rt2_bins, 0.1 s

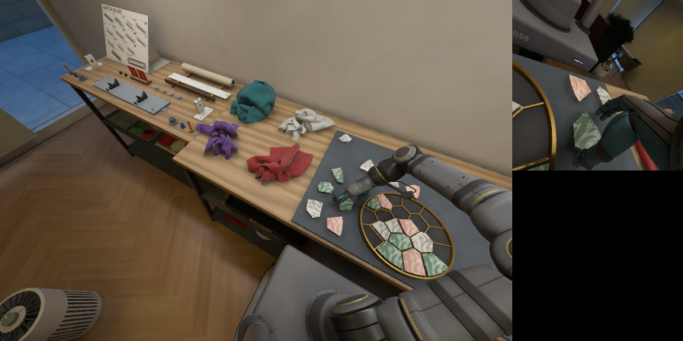R 410 69 42, 0 0 -100, -66 76 0, 67, tips 13 -1 104, 18 79 105, 3 78 106. Base. Camera 2 195 635, 49 29 -82, 51 -86 0

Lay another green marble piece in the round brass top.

0 128 128 126 128 128 128 45 128 128 128 128 128 128 128 128 128 128 128 128
